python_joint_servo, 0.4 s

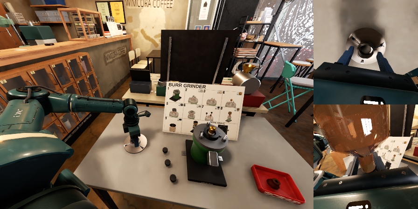R joints 94 76 -104 84 5 73 80, 478 -301 313, 17 98 1, 98 -17 0, 42. L joints 83 70 -103 113 80 -73 4, 389 329 38, 0 1 -100, -65 -76 0, 68. Torso joints 341. Base. Head 29 35. Camera 107 42 527, 72 39 -57, 48 -88 0
right.servo_j([1.647, 1.322, -1.808, 1.459, 0.094, 1.268, 1.397])
right.gripper.move(0.042)
left.servo_j([1.443, 1.227, -1.790, 1.972, 1.390, -1.282, 0.070])
left.gripper.move(0.068)
torso.move(0.341)
base.move(0.000, 0.000, 0.000)
head.move(0.501, 0.606)

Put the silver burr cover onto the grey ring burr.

right.servo_j([1.647, 1.322, -1.807, 1.460, 0.095, 1.268, 1.397])
right.gripper.move(0.032)
left.servo_j([1.411, 1.215, -1.801, 1.959, 1.357, -1.246, 0.080])
head.move(0.499, 0.605)
